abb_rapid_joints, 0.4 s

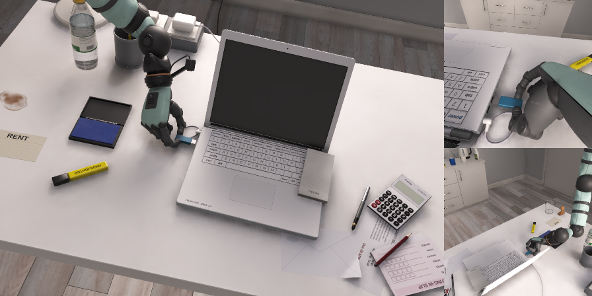R joints -9 -4 54 60 -38 100, 252 -188 734, 44 -25 -86, -56 -82 -5, 6, tips 16 30 108, 22 58 110, 5 45 62, -12 43 56, -28 41 51. Torso joints 454. Base. Camera 76 -983 1628, 23 63 -74, 97 -22 11
MoveAbsJ [-8.9,-3.8,53.7,60.4,-37.5,100.3], vmax, fine, tool0;
g_MoveTo 6.0;
Set_thumb [15.7,30.2,107.9];
Set_index [21.8,57.7,109.9];
Set_middle [5.0,44.8,62.1];
Set_ring [-11.8,43.0,55.7];
Set_little [-27.9,40.7,50.8];
Set_torso [454.4];
Set_base [0.0,0.0,0.0];

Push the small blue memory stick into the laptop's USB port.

MoveAbsJ [-8.9,-3.0,52.4,60.7,-37.1,100.3], vmax, fine, tool0;
g_MoveTo 0.0;
Set_thumb [17.0,36.6,105.7];
Set_index [20.8,50.7,105.8];
Set_middle [5.0,44.8,62.0];
Set_ring [-11.6,42.5,55.8];
Set_little [-27.7,40.8,50.8];
Set_base [-0.1,-0.1,0.0];
